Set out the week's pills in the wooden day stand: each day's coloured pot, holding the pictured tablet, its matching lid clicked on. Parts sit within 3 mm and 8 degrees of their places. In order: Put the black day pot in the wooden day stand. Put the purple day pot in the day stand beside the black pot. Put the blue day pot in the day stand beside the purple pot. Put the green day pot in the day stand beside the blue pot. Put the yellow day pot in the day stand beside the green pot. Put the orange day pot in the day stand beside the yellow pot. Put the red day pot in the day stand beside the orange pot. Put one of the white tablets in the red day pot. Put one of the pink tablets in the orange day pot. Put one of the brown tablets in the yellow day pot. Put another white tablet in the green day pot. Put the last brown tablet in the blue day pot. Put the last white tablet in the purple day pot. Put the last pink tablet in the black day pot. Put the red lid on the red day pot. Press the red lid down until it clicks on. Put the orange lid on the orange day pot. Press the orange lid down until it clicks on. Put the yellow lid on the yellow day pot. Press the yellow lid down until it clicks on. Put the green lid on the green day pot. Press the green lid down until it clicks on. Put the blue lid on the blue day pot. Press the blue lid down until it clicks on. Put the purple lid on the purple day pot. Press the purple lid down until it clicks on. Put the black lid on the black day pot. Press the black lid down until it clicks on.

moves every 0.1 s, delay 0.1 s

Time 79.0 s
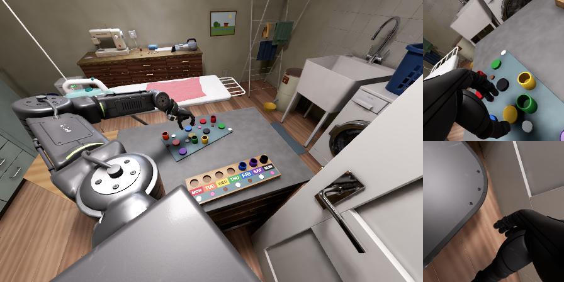C547 R543752178469587461567549557080t513490603i518589604m503590605r489590602l476588586e548629182 L475620382500600500421500439041t513487604i520433605m505434605r492466556l482467549e408552317 E548547

L513523494
L506515497
L502508499
hold
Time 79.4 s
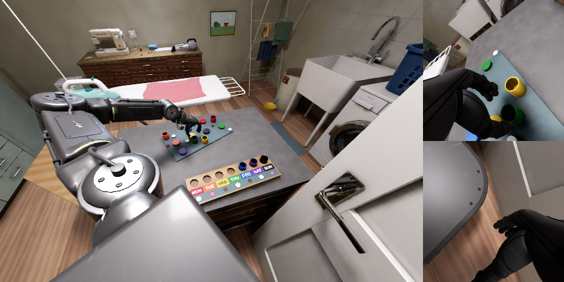C547 R543752178469587461567549557080t513490603i518589604m503590605r489590602l476588586e548629182 L478626380500600500421500438041t513487604i520433605m505434605r492466556l482467549e410553320 E548547

hold
hold
L500505499
L500512498
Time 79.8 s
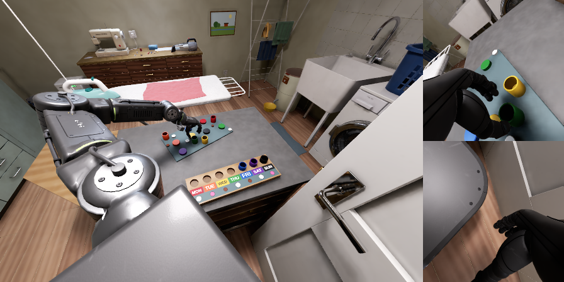C547 R543752178469587461567549557080t513490603i518589604m503590605r489590602l476588586e548629182 L478627380500600500421500438041t513487604i520433605m505434605r492466556l482467549e411553320 E548547

L500517498
L501518499
L500516499
L500512499t500497500i500502500m500502500l500501501
